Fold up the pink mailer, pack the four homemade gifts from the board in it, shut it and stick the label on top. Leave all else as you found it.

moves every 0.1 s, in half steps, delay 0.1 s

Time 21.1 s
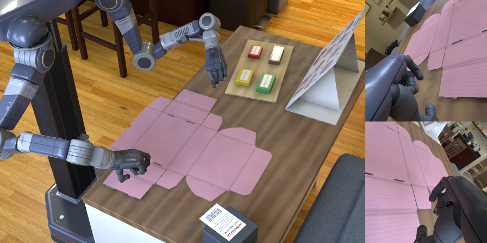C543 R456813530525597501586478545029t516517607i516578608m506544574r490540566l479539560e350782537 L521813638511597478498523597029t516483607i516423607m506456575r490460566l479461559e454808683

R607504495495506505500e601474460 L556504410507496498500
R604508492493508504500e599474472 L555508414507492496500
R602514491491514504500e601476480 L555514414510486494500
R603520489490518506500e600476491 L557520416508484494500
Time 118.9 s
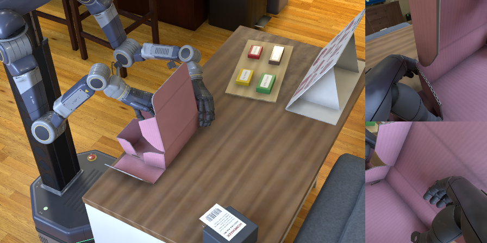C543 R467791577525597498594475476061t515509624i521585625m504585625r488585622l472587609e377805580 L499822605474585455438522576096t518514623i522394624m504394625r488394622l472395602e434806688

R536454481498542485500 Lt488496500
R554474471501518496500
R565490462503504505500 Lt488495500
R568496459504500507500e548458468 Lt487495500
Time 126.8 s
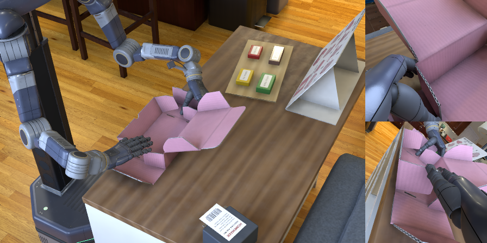C543 R443820549528593525563463568029t555604574i527644597m504653602r482645598l460623585e366803569 L499822605474585455438521576096t516513623i521405626m504394625r488394622l472395602e434806688

R454498516503492503500 Lt488487502
R463506515503492503500
R479510509 Lt489487502i501503501
R501514502
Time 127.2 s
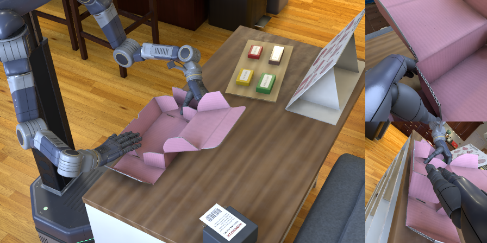C543 R434820552524593529560462571029t555604574i527644597m504653602r482645598l460623585e363804571 L499822605474585455438521576096t516513623i520405626m504394625r488394622l472395602e434806687

R515512498 Lt489487502
R522508496 Li501502500
R526506495 Lt490487502
R526506497 Li501502501
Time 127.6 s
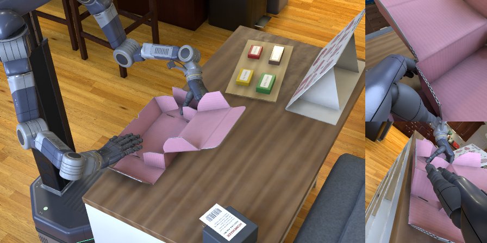C543 R436822551524593529560462571029t555604574i527644597m504653602r482645598l460623585e364804570 L499822605474585455438521576096t517513623i521404626m504394625r488394622l472395602e434806688

R518504497
hold
R502500501 Lt490487502
hold
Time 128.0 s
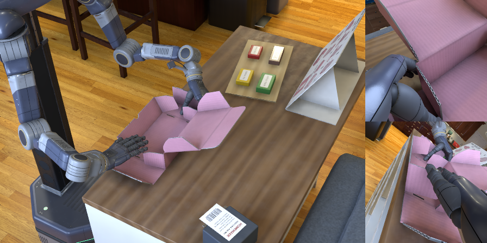C543 R440823550524593529559463571029t555604574i527644597m504653602r482645598l460623585e366802568 L499822605474585455438521576096t517513623i521401626m504394625r488394622l472395602e434806688

Li500504500
R502504501 Lt491486502
R506512502 Li501502500
R506512502 Lt491487502
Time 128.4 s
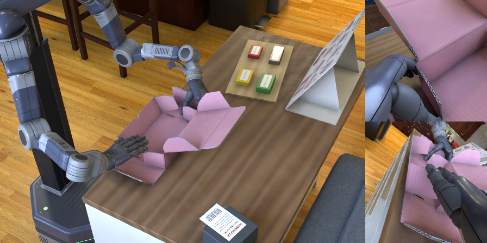C543 R441823551524593529560462571029t555604574i527644597m504653602r482645598l460623585e366802568 L499822605474586455438521576096t517512623i521404626m504394625r488394622l472395602e435806688

Lt491487502
Li500502501
Lt491488502
Ri501499501 Li500503501
Rt500500501 Lt492488502i500504501
hold
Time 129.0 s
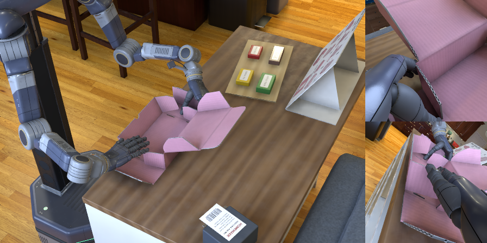C543 R441824551524593529560462571030t556604574i527644596m504653602r482645598l460623585e366802568 L499822605474586455438521576096t518513623i521402626m504394625r488394622l472395602e435806688

R502504501498506501500i501499500
R508508500498518501500t501499500 Lt492488502
R510510501500522500500i500499501
R506508502500514500500t499500501i500498501
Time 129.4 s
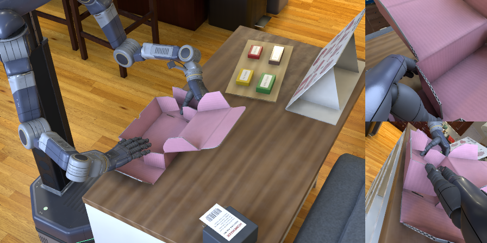C543 R442825551526593527565463566030t556604574i527644596m504653602r482645598l460623585e365804570 L499822605474586455438521576096t518513623i520403626m504394625r488394622l472395602e435806688

Rt499500501i500498502 Lt492489502i501503500
R502502501
Ri499499502
Rt499500501i499499501
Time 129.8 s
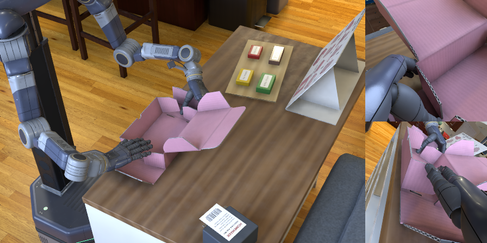C543 R443826550527593526568462563029t556604574i527643596m504653602r482645598l460623585e365805572 L499822605474586455439521576096t518513623i521405626m504394625r488394622l472395602e435806688

Rt498500501i499499502 Lt492490502
R501504502i500498502 Li500501501
R501508502498506499500 Lt493490502
R501512502498508501500i500499501 Li500502501
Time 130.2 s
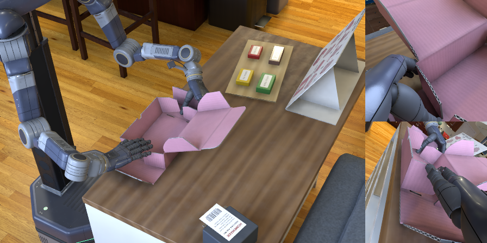C543 R443826550528592526569462562029t555604574i526643597m504653602r482645598l460623585e364805573 L499822605474586455439521576096t518513623i521403626m504394625r488394622l472395602e435806688

R501514504498508501500t499500501i501501501 Lt493490502
R503516505498508501500t498500501i501501501
Rt499500501i501498503 Lt493491501
R500510506495502503500i501495507r500501499
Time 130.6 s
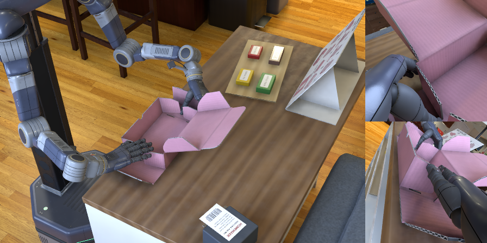C543 R443827550530592526571461558030t553605574i525647592m504653602r483645597l460623585e364806575 L499822605474586455439521576096t518513623i520403626m504394625r488394622l472395602e435806688

Rt501499501i502494507 Li501502500
R501508504t502499501i502494507r499501499
Ri502496505r499499501 Lt492493501i501500500
Rt503498501i502497503 Li500502501
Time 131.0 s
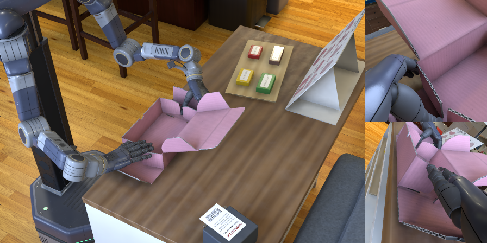C543 R443827550530592525572461558029t554605574i526645596m504653602r483647596l460623585e364806575 L499823606474586456439521576096t520512623i521404626m504394625r488394622l472395602e435806688

Ri502498502 Li500502501
Ri502496505r499500499 Li500501500
Ri502497503r499499500 Lt491494500i500500499
Rt502500500i502497503r499498501 Li501498499
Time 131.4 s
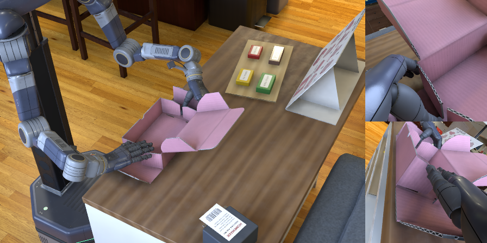C543 R443827550530592525572461558029t554604575i526644597m504653602r482646596l460623585e364806575 L499823605474586456439521576096t520512623i521405626m504394625r488394622l472395602e435806688

Ri502497502
Rt502499500r500501500l500500499 Lt493495500
Rt503499500i502499500 Lt493496500i500501500
Rt504499499i502499500r500500501 Lt492495500i500502501
